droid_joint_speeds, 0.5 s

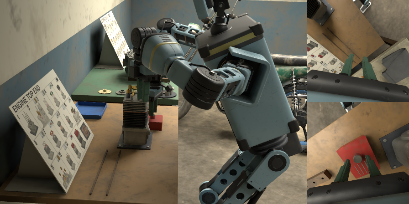R joints 130 39 -126 127 82 -62 103, 376 -176 78, 0 0 -100, 28 96 0, 42. L joints 129 69 -78 122 -73 108 -91, 390 332 315, 0 0 -100, -55 83 0, 25. Torso joints 412. Base. Camera 292 1693 760, 4 -95 -32, -100 -6 3

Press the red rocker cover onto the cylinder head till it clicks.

[-0.13, -0.01, 0.01, -0.05, -0.12, 0.00, 0.02, 0.62, 0.00, 0.00, 0.00, 0.00, 0.00, 0.00, 0.00, 0.77, 0.000, 0.000, 0.000, 0.000]
